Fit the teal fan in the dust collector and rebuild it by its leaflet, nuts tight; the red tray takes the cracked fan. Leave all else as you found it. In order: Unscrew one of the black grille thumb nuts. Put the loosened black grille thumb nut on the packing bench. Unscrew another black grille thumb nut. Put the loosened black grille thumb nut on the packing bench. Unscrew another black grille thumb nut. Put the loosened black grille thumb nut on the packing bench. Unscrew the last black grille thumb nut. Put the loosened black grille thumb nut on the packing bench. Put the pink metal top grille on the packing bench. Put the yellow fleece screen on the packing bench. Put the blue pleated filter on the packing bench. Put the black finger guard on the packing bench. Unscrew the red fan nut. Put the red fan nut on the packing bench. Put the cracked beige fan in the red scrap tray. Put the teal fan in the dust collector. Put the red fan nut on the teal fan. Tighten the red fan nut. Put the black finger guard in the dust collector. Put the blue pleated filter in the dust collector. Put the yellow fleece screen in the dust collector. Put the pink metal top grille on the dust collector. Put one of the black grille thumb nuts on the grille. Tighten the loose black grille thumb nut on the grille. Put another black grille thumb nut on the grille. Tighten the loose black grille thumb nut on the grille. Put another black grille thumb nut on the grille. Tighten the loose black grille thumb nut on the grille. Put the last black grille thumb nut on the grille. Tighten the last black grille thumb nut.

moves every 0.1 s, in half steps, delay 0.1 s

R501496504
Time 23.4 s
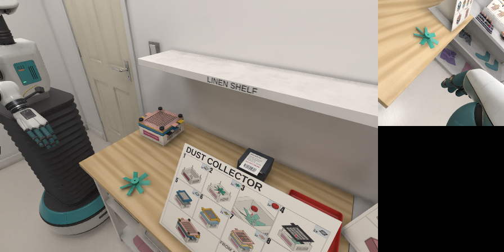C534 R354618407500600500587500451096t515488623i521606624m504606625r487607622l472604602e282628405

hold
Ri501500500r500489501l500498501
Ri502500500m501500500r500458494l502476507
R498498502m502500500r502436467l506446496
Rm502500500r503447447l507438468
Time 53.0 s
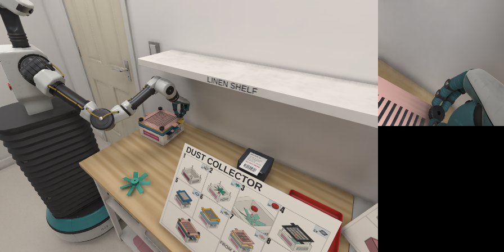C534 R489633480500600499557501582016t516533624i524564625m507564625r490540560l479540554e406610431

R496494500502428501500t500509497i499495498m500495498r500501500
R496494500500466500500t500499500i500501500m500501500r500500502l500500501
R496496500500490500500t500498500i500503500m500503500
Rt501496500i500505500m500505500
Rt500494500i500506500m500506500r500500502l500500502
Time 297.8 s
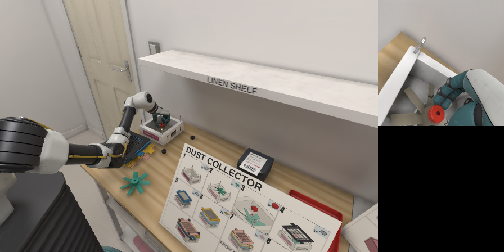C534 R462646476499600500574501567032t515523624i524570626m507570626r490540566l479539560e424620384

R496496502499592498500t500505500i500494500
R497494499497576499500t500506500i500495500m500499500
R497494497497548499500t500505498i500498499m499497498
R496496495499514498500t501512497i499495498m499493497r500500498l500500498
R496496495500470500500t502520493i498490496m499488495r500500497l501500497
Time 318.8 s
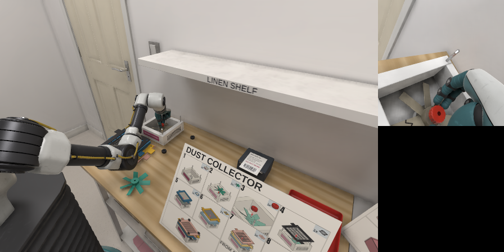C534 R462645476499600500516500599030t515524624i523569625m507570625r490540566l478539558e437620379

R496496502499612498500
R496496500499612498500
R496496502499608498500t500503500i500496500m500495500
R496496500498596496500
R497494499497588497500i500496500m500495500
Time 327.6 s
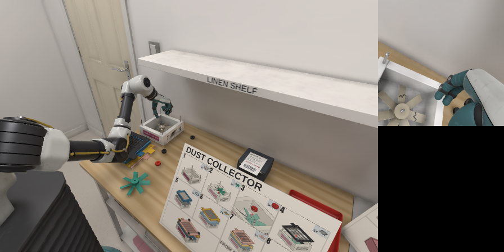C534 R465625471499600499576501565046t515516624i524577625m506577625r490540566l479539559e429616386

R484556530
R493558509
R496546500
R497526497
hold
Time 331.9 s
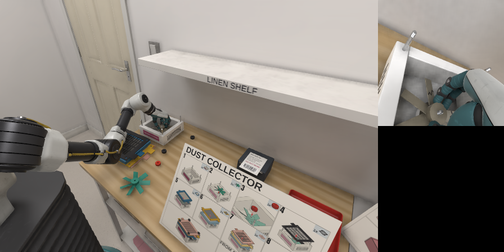C534 R462649476500600499584500554024t515530623i524569625m507568624r490541557l478541552e421618386

R499446498r500501499
R499432498
R499418498499498498500
R504410490498486490500
R509408479493470479500
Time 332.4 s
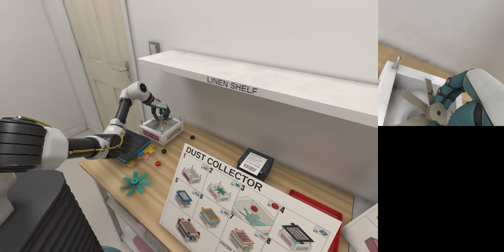C534 R462633476501600500584499554024t515530623i524569625m507568624r490542556l478542551e422614390

R506412463490452465500
R503412449487440453500
R502412432486436450500
R507408417486438452500
R516414409488446460500
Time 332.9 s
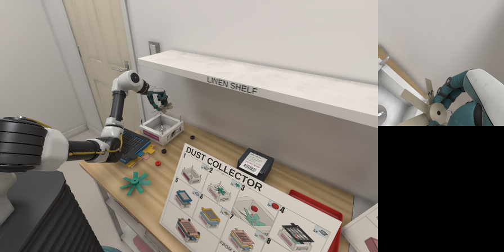C534 R465611466533594498552483584024t515530623i524569625m507568624r490542556l478542551e423618386

R527424409489456468500
R533436417492466475500
R531448429494476481500
R529456440494482485500
R525462451495486489500
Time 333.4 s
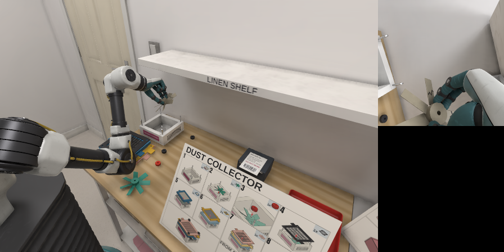C534 R473593445557582508513481597024t515530623i524569625m507568624r490542556l478542551e439622376

R522470458497488493500
R517474463498490494500
R516478470498494494500
R512480476498496496500
R508484482499496498500
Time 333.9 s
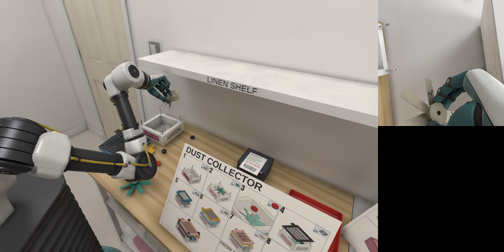C534 R479586435562577512501483599024t515530623i524569625m507568624r490542556l478542551e460617364

R508484482501496497500
R509484481500496496500
R508486482498496496500
R501490491
R495494498500498500500
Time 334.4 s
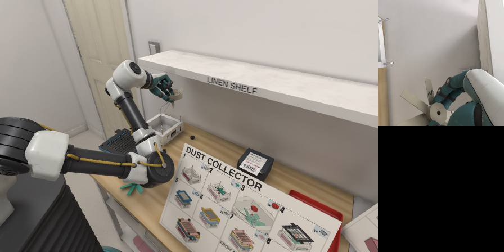C534 R483583430564575514497484599024t515530623i524569625m507568624r490542556l478542551e477606350

R493496503
hold
hold
hold
hold
R494494502
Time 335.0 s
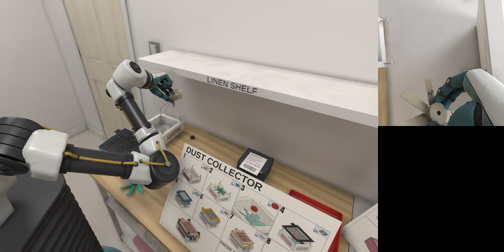C534 R483583430564575514497484599024t515530623i524569625m507568624r490542556l478542551e479603348

hold
R494496502
hold
hold
hold
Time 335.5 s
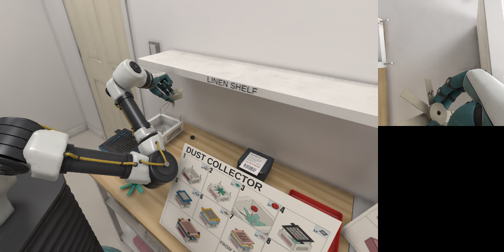C534 R483583430564575514497484599024t515530623i524569625m507568624r490542556l478542551e478604349

Rt503517495i498491498r500501500 B499499500
B498497499
B496494499
B493490499
B490487498
B488484497
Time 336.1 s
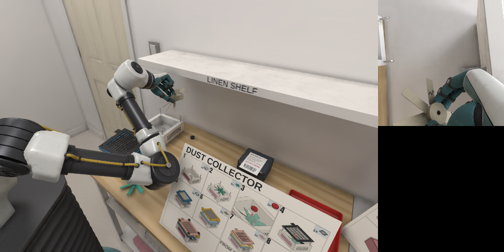C534 R485583428564575514497484599024t517530623i523569625m507568624r490543556l478542551e480604347

B486481496
R496496500 B484477496
B482475496
B480473496
Rt500517495 B478470495
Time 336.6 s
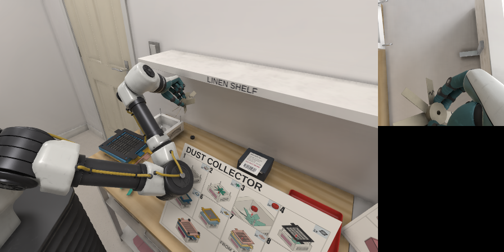C534 R497583419564575513498484599024t517530623i523569625m507568624r490543556l478542551e491605338

B476467494
B475465494
B474464494
B473463494
B472462494
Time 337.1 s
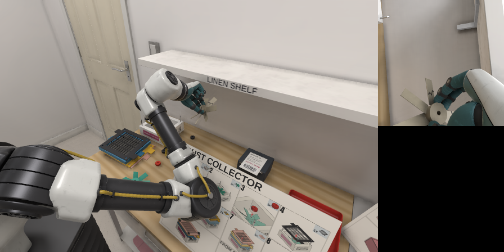C534 R516583403565575512500484599024t515530624i523569625m507568624r490543556l478542551e508605322

B471461493
B471460493
B471460493
B471460493
B471460493
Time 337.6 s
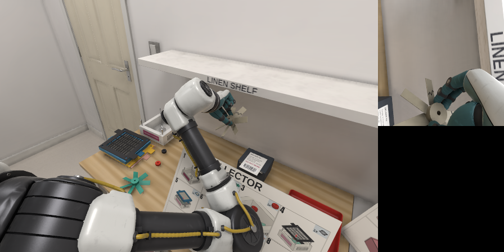C534 R538583383565575510503484599024t515530624i523569625m507568624r490543556l478542551e528605303

B471460494
B472461494
B472463494
B473464494
B475466494
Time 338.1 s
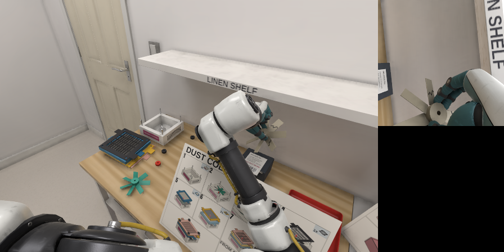C534 R560583363565575509505484599024t515530624i523569625m507568624r490543556l478542551e547605283

B477467494
B478469495
B479472495
B481475495
B484477496
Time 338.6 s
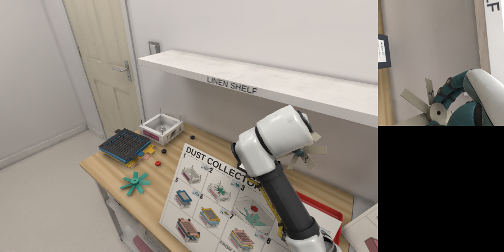C534 R577583346565576508507484598024t515530624i523569625m507568624r490543556l478542551e563605267

B486480497
B488483497
B490486498
B492489498
B495493499
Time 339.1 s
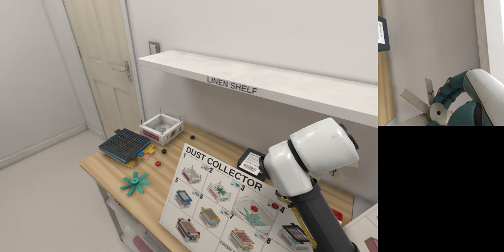C534 R587583336565575507508484598024t515530624i523569625m507568624r490543556l478542551e572605257

B497497499
hold
hold
hold
hold
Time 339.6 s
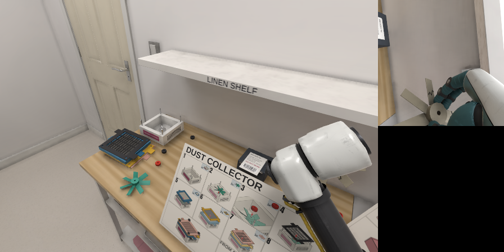C534 R588582334565575507508484598024t515530624i523569625m507568624r490543556l478542551e574605255

hold
hold
hold
hold
R496494500
R496492500e508498502
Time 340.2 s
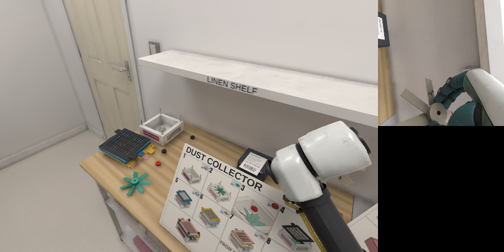C534 R589583334565575507508484598024t515530624i523569625m507568624r490543556l478542551e574605255

Re509506511
Re509514520
Re511516524
Re509518527
R496494500e508520530
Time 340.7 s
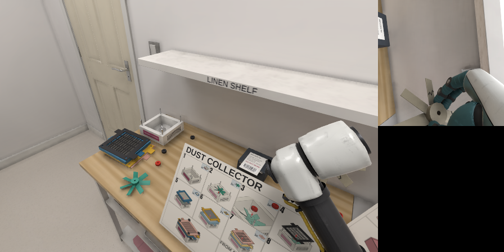C534 R589583334565575507508484598024t515530624i523569625m507568624r490543556l478542551e575608259

R496494500e504518528
R496496500e503514521
Re502506508
hold
hold
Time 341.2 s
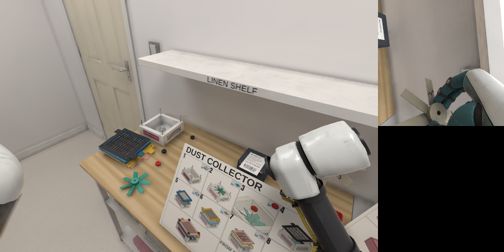C534 R589583334565575507508484598024t515530624i523569625m507568624r490543556l478542551e576612266

Rt501518494i499491498m499492498
R497498502
hold
R494496501498498501500
R481492506496490509500
